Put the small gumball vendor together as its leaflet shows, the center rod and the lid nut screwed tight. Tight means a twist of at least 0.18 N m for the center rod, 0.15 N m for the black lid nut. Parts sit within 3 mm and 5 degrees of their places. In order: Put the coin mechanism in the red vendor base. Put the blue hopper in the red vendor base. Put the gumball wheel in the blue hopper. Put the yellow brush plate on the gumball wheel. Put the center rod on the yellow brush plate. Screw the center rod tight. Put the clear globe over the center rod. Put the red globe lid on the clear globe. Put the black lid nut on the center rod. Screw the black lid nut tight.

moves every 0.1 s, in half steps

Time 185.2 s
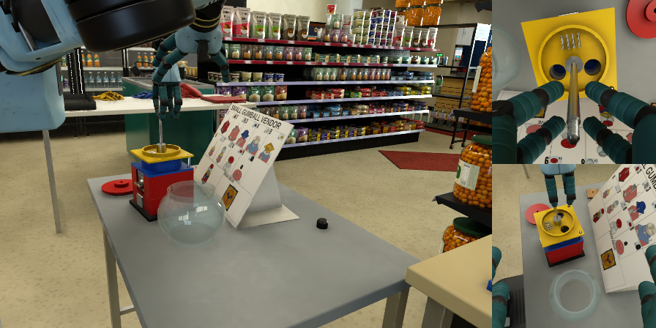C518 R475512439478566572595500530111t519430629i519569630m481569630r481430629e477491325 L450544491500600500454500589017t519517631i519484631m481484631r481517631e389469534

Lt500496500i500504500m500505500r500496500
hold
Lt500496500i500504500m500505499r500496500
Lt500496500i500504500m500506499r500496500
Lt500496500i500504500m500505500r500496500
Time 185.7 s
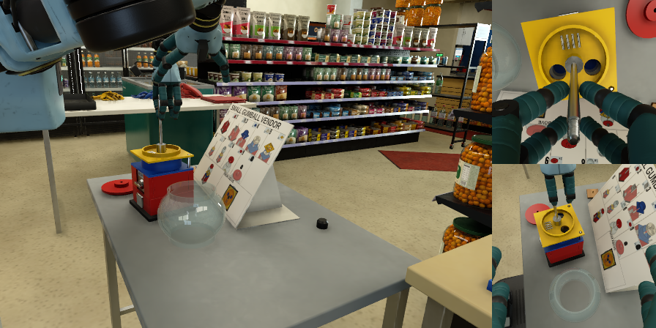C518 R475512439478566572595500530111t519430629i519569630m481569630r481430629e477491325 L450544491500600500454500589007t519511631i519488631m481490631r481512631e389469534

L497498500500502500500t500496500i500504500r500496500
L497498500500504500500t500501500i500499500m500504500r500496500
Lt500501500m500504500r500496500
L497500497501506498500r500496500
L497500497501508498500t500495498i500509497m500507497r500493497
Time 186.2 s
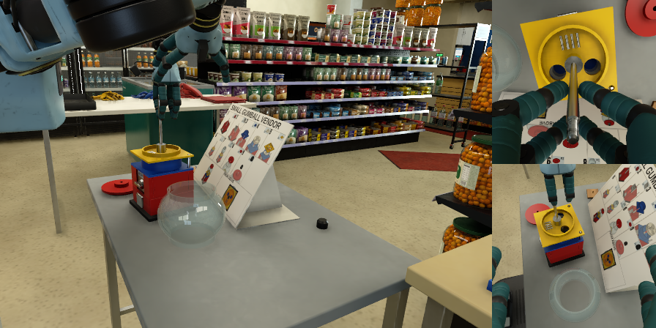C518 R475512439478566572595500530111t519430629i519569630m481569630r481430629e477491325 L450544491500600500456500590007t519511631i519488631m481494632r481508631e389469534

L498500496500512500500t500483492i500525487m500523486r500477487
L498498496500520500500t500475485i500537474m500535472r500465473
L502498491500558500500t500473483i500539470m500538468r500463469
L503498484500600500500
L500498477500634500500
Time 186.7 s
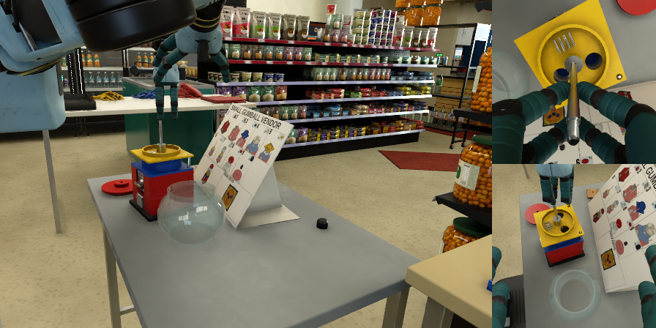C518 R475512439478566572595500530111t519430629i519569630m481569630r481430629e477491325 L451544489500600500492500600001t519508630i519491630m481496630r481505630e391470534

L495498475500648500500t500475484e514514501
L489498476500652500500e509514502
L484498479500652500500e505514504
L478498482500652500500e499518507
L476498486500652500500e495516509
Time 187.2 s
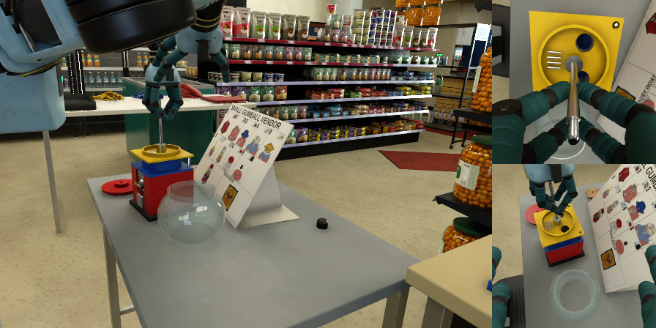C518 R475512439478566572595500530111t519430629i519569630m481569630r481430629e477491325 L448544485500600500583500555001t519508630i519491630m481496630r481505630e393474535

L473498491500654500500e491518511
L471498497500654500500e488520511
L472498503500652500500e482518513
L472498509500652500500
L476498514500652500500
